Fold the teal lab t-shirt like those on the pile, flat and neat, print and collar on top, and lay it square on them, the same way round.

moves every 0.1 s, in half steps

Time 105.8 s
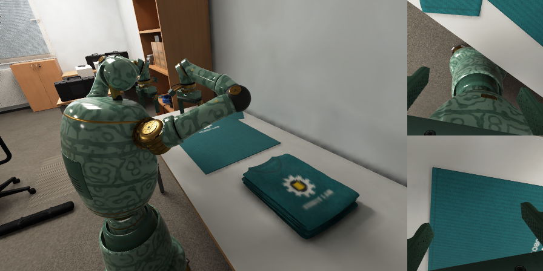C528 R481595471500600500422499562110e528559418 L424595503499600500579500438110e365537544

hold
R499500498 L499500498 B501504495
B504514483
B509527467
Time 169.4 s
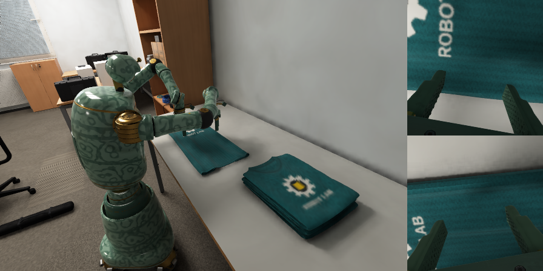C528 R505643533499600500557501418074e496594460 L459643520499600500539500408072e425549572

R479512525501520498500 L509512459499480497503
R483510518500514500500 L506510469500486500500
R488506514500510500500 L506508478500490500500
R493502508 L502504488
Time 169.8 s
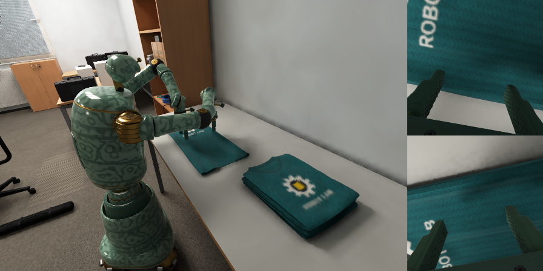C528 R502645537499600500549500413074e493596464 L461645515500600500548500412075e429549565

R496500503
hold
hold
R501506498 L500506500
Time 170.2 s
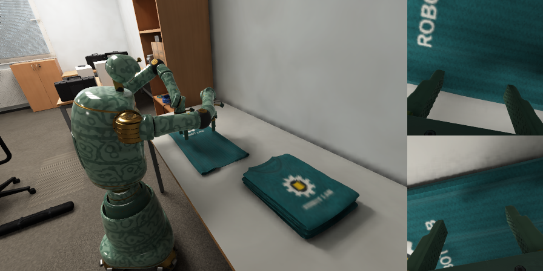C528 R502645537500600500549500413074e493596465 L461645514500600500548500412075e429549565

R500514500 L500514500
R500522500498502499500 L500522500
R500526500 L500526500
R500526500501500498500 L498528499
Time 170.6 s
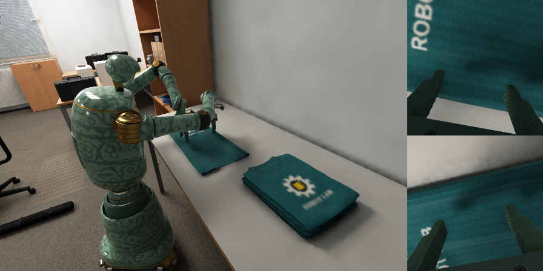C528 R502650537500600499548499412074e493598465 L461650514500600500548500412075e431552565

R502526501 L498526499500498500500e508510493
R500522500 L500522500e507506492
R500518500 L500518500
L500510500
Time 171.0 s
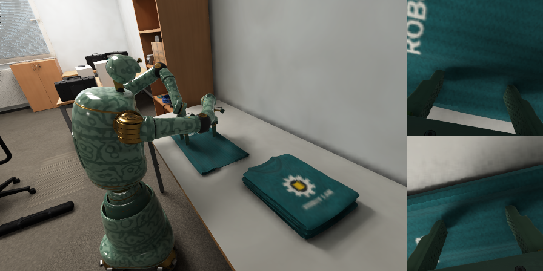C528 R502655537500600500548500412074e492601465 L461654514500600500549500413075e433554563

R500502500
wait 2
R498500499 L498500499
R498504499 L498502499
R498506499 L498504499
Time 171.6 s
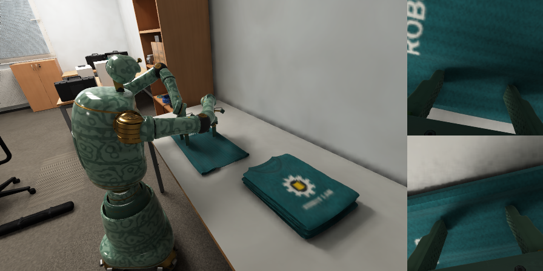C528 R502655537500600500548500412074e492602465 L461655514500600500549500413075e433554563

R500506500 L498506499
R500506500 L497506501
R498506499 L499504502
R498506499 L500504500
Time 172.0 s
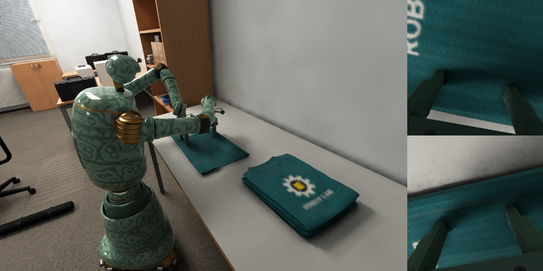C528 R502657537500600500548500412074e492603465 L461656515500600500549500413075e433555563

R500506500 L500504500501500498497
L500506500
L500506500
R498506499 L500506500
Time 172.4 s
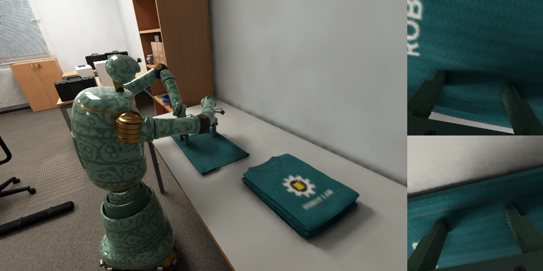C528 R502657537500600500548500412074e492603465 L461657515500600500549500413072e434556563

hold
R500506500500500500496 L500504500499500502497
R499506502 L499504502
R498506503499500502495 L498504503500500500496
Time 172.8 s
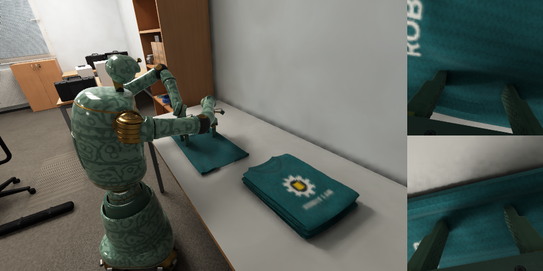C528 R502657537501600500548500412070e492603465 L461657514500600500549500413070e434556563

R498506503 L497504505
R498506503500500500496 L497506505500500500495
R497504505 L497504505
R495506504500500500496 L497504505500500500496
